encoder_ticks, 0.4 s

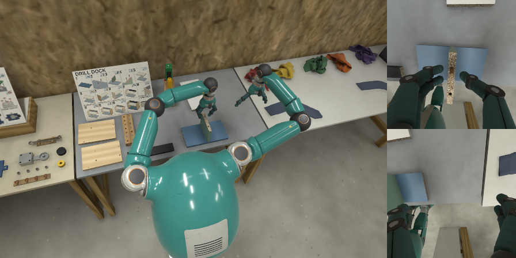R joints 143 112 -97 103 -71 103 -68, 416 -458 205, 0 2 -100, -1 -100 -2, 126, tips 0 -88 138, 12 87 138, -12 87 139. L joints 139 9 -79 62 -72 92 -7, 434 -198 151, -1 0 -100, 1 -100 0, 30, tips 0 24 145, 12 -23 147, -12 -23 146. Torso joints 368. Base. Camera -375 184 1235, 55 -22 -81, -28 -96 7
3672,3318,944,3220,1237,3223,1278,126,0,-88,138,12,87,138,-12,87,139,3626,2155,1154,2749,1232,3097,1966,30,0,24,145,12,-23,147,-12,-23,146,368,0,0,2048

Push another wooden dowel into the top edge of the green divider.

3672,3318,944,3220,1237,3223,1278,126,0,-88,137,12,87,139,-12,87,139,3588,2148,1131,2760,1206,3062,1967,41,0,30,145,12,-29,147,-12,-29,146,368,0,0,2048
